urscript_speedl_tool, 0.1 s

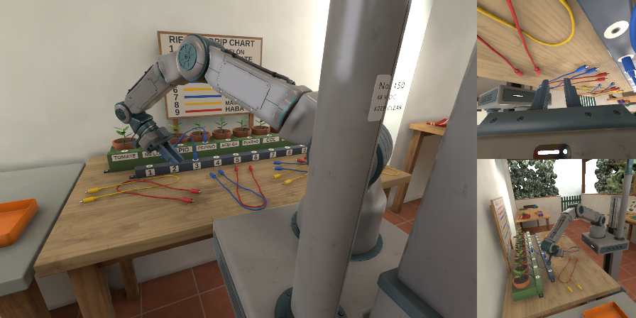R -204 286 715, 68 70 -20, 27 0 96, 25. Base. Camera 367, 0 36 93, 100 -1 0

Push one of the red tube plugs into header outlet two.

speedl(in_tool([-0.040, -0.048, 0.054, 0.00, 0.00, 0.00]), a=5)
rq_move(198)
set_base([0.000, 0.000, 0.00])
